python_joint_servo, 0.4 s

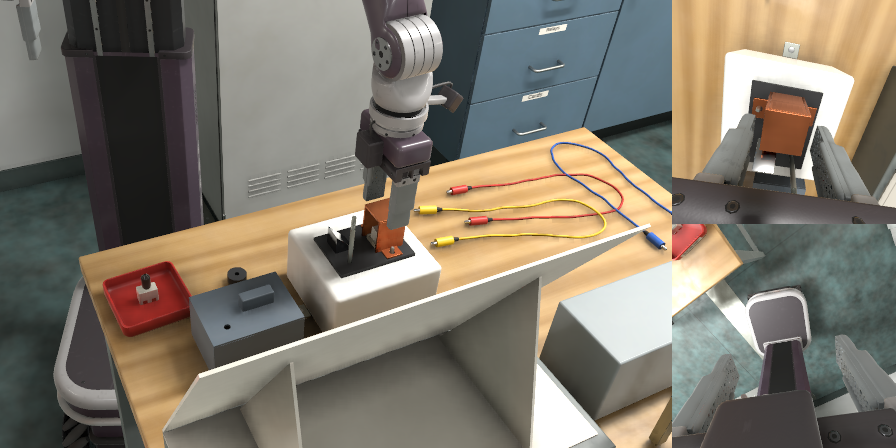R joints -19 11 27 116 0 27 19, 349 -85 291, -1 0 -100, 0 -100 0, 94. L joints 27 56 23 60 0 40 -95, 503 420 158, 0 0 -100, 92 38 0, 54. Torso joints 906. Camera 1278 253 777, -76 10 -64, 8 99 7
right.servo_j([-0.340, 0.185, 0.465, 2.022, 0.007, 0.477, 0.333])
right.gripper.move(0.094)
left.servo_j([0.479, 0.973, 0.403, 1.056, -0.004, 0.703, -1.653])
left.gripper.move(0.054)
torso.move(0.906)

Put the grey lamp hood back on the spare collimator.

right.servo_j([-0.338, 0.188, 0.464, 2.020, 0.008, 0.478, 0.331])
left.servo_j([0.358, 0.901, 0.375, 1.078, -0.005, 0.782, -1.531])
